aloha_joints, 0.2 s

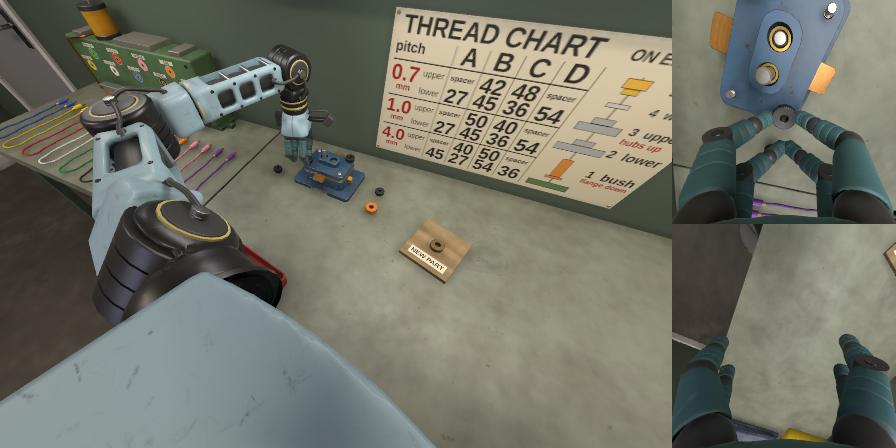R joints 168 50 -147 116 -47 87 172, 376 -249 270, -1 0 -100, 66 75 -1, 112, tips 19 -66 131, 19 66 131, -19 66 131, -19 -66 131. L joints 43 86 -42 89 -93 92 -139, 418 529 83, 0 0 -100, -77 -64 0, 19, tips 19 17 130, 19 -17 130, -19 -3 130, -19 6 130. Torso joints 683. Base. Head 47 52. Camera 104 56 515, 42 44 -79, 73 -68 0
[0.757, 1.496, -0.727, 1.549, -1.627, 1.604, -2.424, 0.17, 0.019, 0.017, 0.130, 0.019, -0.017, 0.130, -0.019, -0.003, 0.130, -0.019, 0.006, 0.130, 2.932, 0.867, -2.558, 2.023, -0.819, 1.513, 3.001, 1.00, 0.019, -0.066, 0.131, 0.019, 0.066, 0.131, -0.019, 0.066, 0.131, -0.019, -0.066, 0.131, 0.683, 0.000, 0.000, 0.000, 0.816, 0.916]

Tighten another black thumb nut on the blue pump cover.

[0.757, 1.497, -0.727, 1.550, -1.627, 1.606, -2.413, 0.04, 0.019, 0.003, 0.124, 0.019, 0.005, 0.119, -0.019, 0.017, 0.117, -0.019, -0.013, 0.118, 2.932, 0.867, -2.559, 2.024, -0.819, 1.513, 3.001, 1.00, 0.019, -0.066, 0.131, 0.019, 0.066, 0.131, -0.019, 0.066, 0.131, -0.019, -0.066, 0.131, 0.683, 0.000, 0.000, 0.000, 0.816, 0.916]
